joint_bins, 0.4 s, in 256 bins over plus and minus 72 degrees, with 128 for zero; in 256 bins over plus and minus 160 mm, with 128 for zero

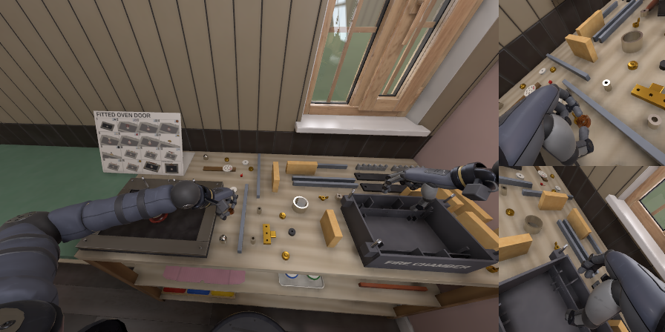R joints 53 81 -49 101 97 -61 -20, 508 -401 185, 0 0 -100, 82 57 0, 63, tips 15 8 124, 23 86 126, 6 86 125, -10 40 66, -21 39 60. L joints 50 56 -69 125 43 -59 55, 458 129 68, -7 -19 -98, -94 33 0, 9, tips 18 -30 107, 18 -63 108, 6 -45 63, -10 -42 56, -22 -41 51. Torso joints 661. Base. Head 8 42. Camera 133 12 599, 73 11 -67, 14 -99 0

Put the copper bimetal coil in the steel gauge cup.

128 128 128 128 128 128 128 168 128 128 128 128 128 128 128 128 128 128 128 128 128 128 128 126 157 132 126 154 149 102 0 128 128 128 128 128 128 128 128 128 128 128 128 128 128 128 128 128 128 128 128 128
